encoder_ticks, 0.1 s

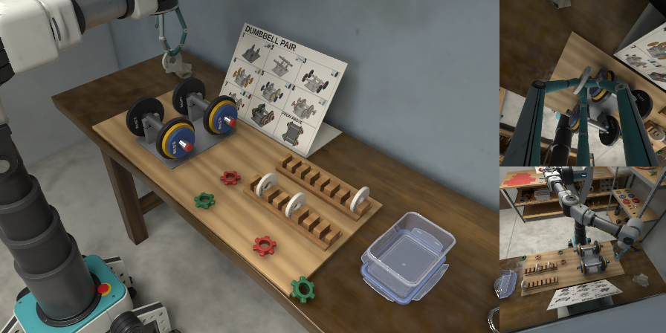R joints 89 -8 -94 39 -88 86 -42, 616 171 211, -1 0 -100, 0 -100 0, 4, tips 0 -12 199, 4 5 198, -5 5 197. Torso joints 406. Base. Camera -70 -882 797, 53 53 -66, 71 -71 0
3057,1952,977,2494,1042,3029,1566,4,0,-12,199,4,5,198,-5,5,197,406,0,0,2048

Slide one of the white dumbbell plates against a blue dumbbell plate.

2997,1907,955,2423,1020,2972,1544,0,0,2,194,-6,-3,192,5,-3,192,406,0,0,2048
